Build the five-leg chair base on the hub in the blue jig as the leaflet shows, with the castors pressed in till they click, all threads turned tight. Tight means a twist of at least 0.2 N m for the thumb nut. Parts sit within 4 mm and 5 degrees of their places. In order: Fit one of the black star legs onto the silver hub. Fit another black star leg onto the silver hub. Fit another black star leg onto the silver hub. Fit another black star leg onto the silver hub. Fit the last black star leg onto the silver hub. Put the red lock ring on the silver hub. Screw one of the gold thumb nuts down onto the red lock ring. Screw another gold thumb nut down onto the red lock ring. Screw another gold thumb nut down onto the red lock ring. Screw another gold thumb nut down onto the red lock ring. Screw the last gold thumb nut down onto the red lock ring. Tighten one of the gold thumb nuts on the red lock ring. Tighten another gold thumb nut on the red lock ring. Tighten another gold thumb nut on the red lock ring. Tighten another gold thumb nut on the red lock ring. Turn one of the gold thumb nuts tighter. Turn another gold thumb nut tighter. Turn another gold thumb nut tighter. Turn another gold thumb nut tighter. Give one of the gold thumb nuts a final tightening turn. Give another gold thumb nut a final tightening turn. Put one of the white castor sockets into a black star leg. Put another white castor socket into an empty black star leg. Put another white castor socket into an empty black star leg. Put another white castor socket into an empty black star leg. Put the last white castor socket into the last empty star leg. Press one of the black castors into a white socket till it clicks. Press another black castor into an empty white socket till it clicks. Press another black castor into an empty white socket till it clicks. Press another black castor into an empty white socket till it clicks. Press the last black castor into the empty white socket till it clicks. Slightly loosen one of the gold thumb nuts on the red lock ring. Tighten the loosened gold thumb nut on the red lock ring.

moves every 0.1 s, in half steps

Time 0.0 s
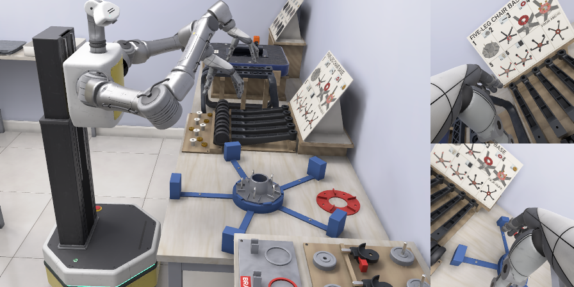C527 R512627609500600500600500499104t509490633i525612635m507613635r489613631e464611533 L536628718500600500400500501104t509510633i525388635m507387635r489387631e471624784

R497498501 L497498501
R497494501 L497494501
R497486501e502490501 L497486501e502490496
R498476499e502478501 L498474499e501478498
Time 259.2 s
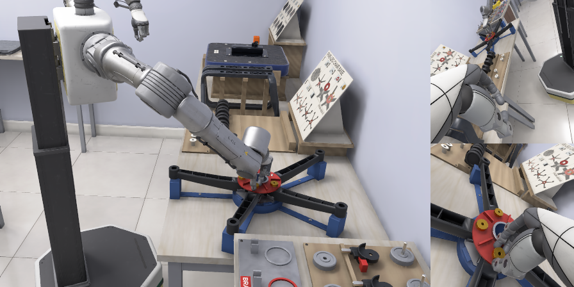C527 R540679541500600500538500592016t516533634i527565636m506565635r489547560e473579481 L411625779500600500447500585004t517464622i519434624m507453580r489457571e335552752

Rt498516495
Rt498512497i498492498m500497499
R497500496t499504499i499497499m500499499
R497498496t500499500i500501500m500501500
R497496496
R497494496500496500500t500499500
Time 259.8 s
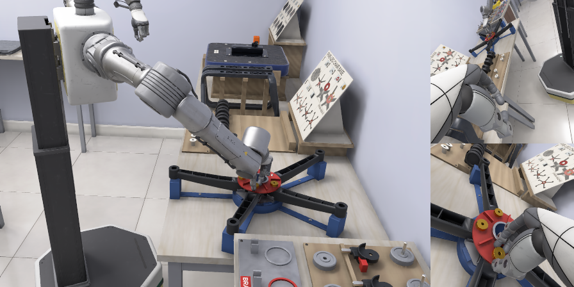C527 R540679541500600500538500592019t515532634i527568636m506567635r489547560e473579481 L411625779500600500447500585004t517464622i519434624m507453580r489457571e335552752

R498488499500474500500t500499500i500500499m500501500
R498484499500446500500t499497500i500502500m500502500
R500490500500414500500t499496500i499506499m500505499r500499503
R501496498500392500500t500498500i499505500m500504500r500497506
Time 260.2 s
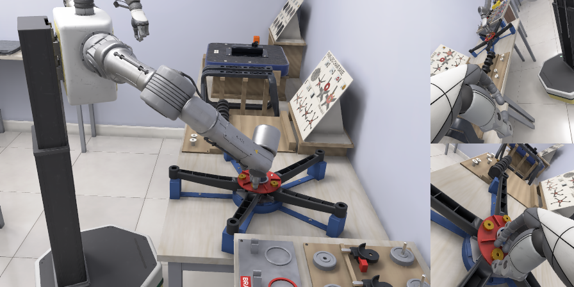C527 R540677540501600500501500600024t515529634i527570636m506570635r489547561e477583483 L411625779500600500447500585004t517464622i519434624m507453580r489457571e335552752

R501500498499382502500r501497507
R500498500498382504500r501498507e583544569
R501498503498382504500i500499500r500499505
R501496503497380501500
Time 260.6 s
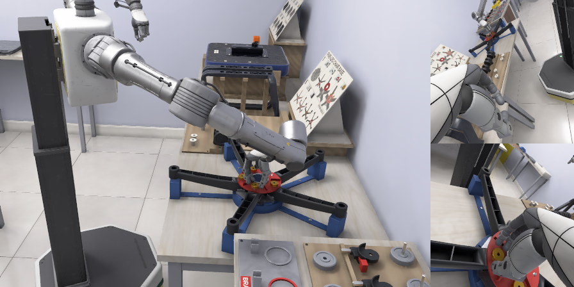C527 R540677540500600501424499565028t515529634i526573636m506572636r490543569e492592496 L412625779500600500447500585004t517464622i519434624m507453580r489457571e335553752

R499496502497382501500r500500502
R499496502497382501500
R497498501496382500500e541484550
R499498502496382500500
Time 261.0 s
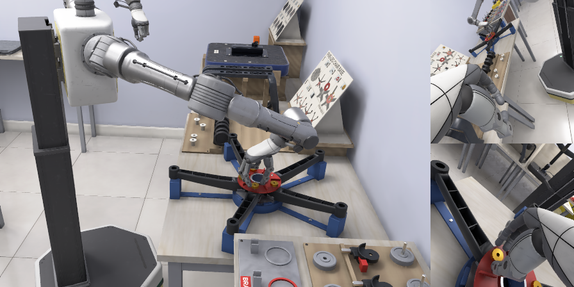C527 R540677541500600501401501483027t515529634i526572636m506572636r489543571e502592507 L411625779500600500447500585004t517464622i519434624m507453580r489457571e335553752

R499498502497382501500
R497498501497380501500
R497498501498380499500
R497498501498382499500
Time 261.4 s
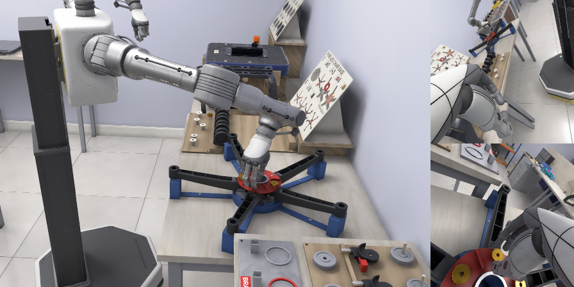C527 R540677541500600501442501419027t515529634i526572636m506572636r489543571e504586509 L411625779500600500447500585004t517464622i519434624m507453580r489457571e335553752

R498498499498382499500
R496498498498380499500e480458475
R496498500498380499500
R497498501501380498500
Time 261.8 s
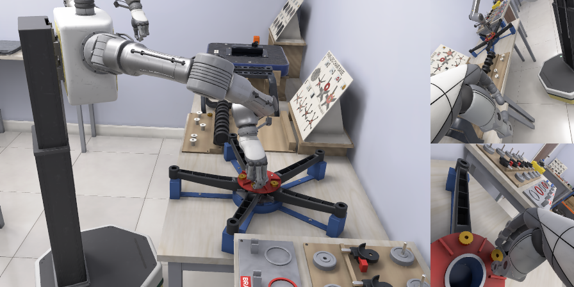C527 R540677541500600499536499407027t515529634i526572636m506572636r489543571e499577503 L411625779500600500447500585004t517464622i519434624m507453580r489457571e335552752

R496500498503382499500
R496498498501382498500
R496498498501380498500
R495498497502384501500
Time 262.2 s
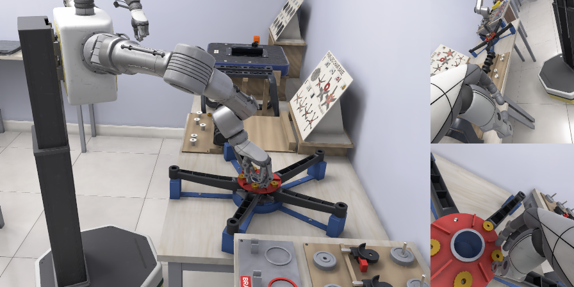C527 R540677541500600499595500468027t515529634i526572636m506572636r489543571e486569491 L411625779500600500447500585004t517464622i519434624m507453580r489457571e335552752

R495502497503402499500
R496504498504426497500
R498508499503458499500
R498512499
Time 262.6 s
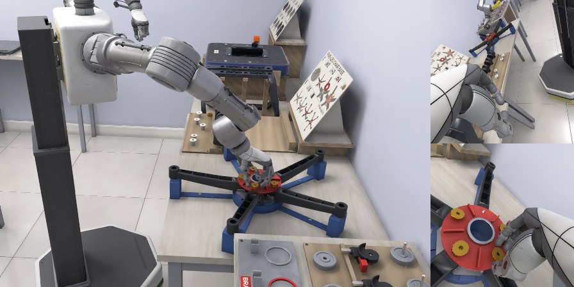C527 R540678541500600499598500522027t515529634i526572636m506572636r489543571e479566486 L411625779500600500447500585004t517464622i519434624m507453580r489457571e335552752

hold
R498502499503500499500
L496498498
hold
